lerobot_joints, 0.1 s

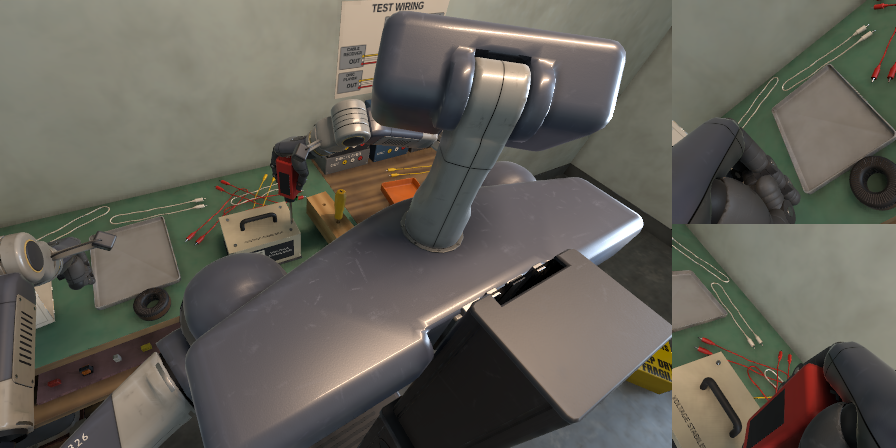R joints 28 92 -71 114 64 -81 62, 443 9 284, 7 14 -99, 90 41 12, 35, tips 5 14 123, 21 63 126, 5 67 127, -13 55 122, -28 56 109. L joints 105 88 -80 109 89 -63 5, 394 439 219, 0 0 -100, -100 0 0, 0, tips 21 -44 80, 18 -47 124, 6 -43 74, -10 -40 66, -22 -39 59. Torso joints 528. Base. Camera -118 230 789, 57 -38 -73, -48 -87 8
{"right_j1.pos": 28.4, "right_j2.pos": 91.8, "right_j3.pos": -70.8, "right_j4.pos": 113.7, "right_j5.pos": 63.7, "right_j6.pos": -80.6, "right_j7.pos": 61.8, "right_grip.pos": 37, "right_thumb_x.pos": 4.9, "right_thumb_y.pos": 14.2, "right_thumb_z.pos": 122.9, "right_index_x.pos": 20.6, "right_index_y.pos": 62.8, "right_index_z.pos": 126.0, "right_middle_x.pos": 5.4, "right_middle_y.pos": 66.6, "right_middle_z.pos": 127.2, "right_ring_x.pos": -12.7, "right_ring_y.pos": 55.4, "right_ring_z.pos": 122.2, "right_little_x.pos": -27.7, "right_little_y.pos": 56.4, "right_little_z.pos": 109.3, "left_j1.pos": 104.7, "left_j2.pos": 88.3, "left_j3.pos": -80.0, "left_j4.pos": 109.2, "left_j5.pos": 88.6, "left_j6.pos": -62.9, "left_j7.pos": 4.6, "left_grip.pos": 0, "left_thumb_x.pos": 21.4, "left_thumb_y.pos": -43.8, "left_thumb_z.pos": 80.3, "left_index_x.pos": 17.6, "left_index_y.pos": -47.5, "left_index_z.pos": 124.5, "left_middle_x.pos": 6.1, "left_middle_y.pos": -43.4, "left_middle_z.pos": 74.2, "left_ring_x.pos": -9.8, "left_ring_y.pos": -40.3, "left_ring_z.pos": 66.0, "left_little_x.pos": -22.2, "left_little_y.pos": -38.8, "left_little_z.pos": 59.5, "t1.pos": 527.7, "forward.pos": 0.0, "left.pos": 0.0, "turn_left.pos": 0.0}

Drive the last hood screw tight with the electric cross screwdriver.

{"right_j1.pos": 28.0, "right_j2.pos": 91.9, "right_j3.pos": -71.0, "right_j4.pos": 113.7, "right_j5.pos": 63.5, "right_j6.pos": -80.7, "right_j7.pos": 62.2, "right_grip.pos": 22, "right_thumb_x.pos": 10.0, "right_thumb_y.pos": 48.2, "right_thumb_z.pos": 115.1, "right_index_x.pos": 19.8, "right_index_y.pos": 41.1, "right_index_z.pos": 117.1, "right_middle_x.pos": 4.6, "right_middle_y.pos": 51.8, "right_middle_z.pos": 121.7, "right_ring_x.pos": -12.5, "right_ring_y.pos": 54.5, "right_ring_z.pos": 122.1, "right_little_x.pos": -27.6, "right_little_y.pos": 56.3, "right_little_z.pos": 109.3, "left_j1.pos": 104.7, "left_j2.pos": 88.3, "left_j3.pos": -80.0, "left_j4.pos": 109.2, "left_j5.pos": 88.6, "left_j6.pos": -62.9, "left_j7.pos": 4.5, "left_grip.pos": 0, "left_thumb_x.pos": 22.0, "left_thumb_y.pos": -44.7, "left_thumb_z.pos": 81.2, "left_index_x.pos": 16.9, "left_index_y.pos": -48.1, "left_index_z.pos": 124.2, "left_middle_x.pos": 6.1, "left_middle_y.pos": -43.4, "left_middle_z.pos": 74.1, "left_ring_x.pos": -9.8, "left_ring_y.pos": -40.2, "left_ring_z.pos": 66.2, "left_little_x.pos": -22.4, "left_little_y.pos": -39.0, "left_little_z.pos": 59.6, "t1.pos": 527.8, "forward.pos": 0.0, "left.pos": 0.0, "turn_left.pos": 0.0}
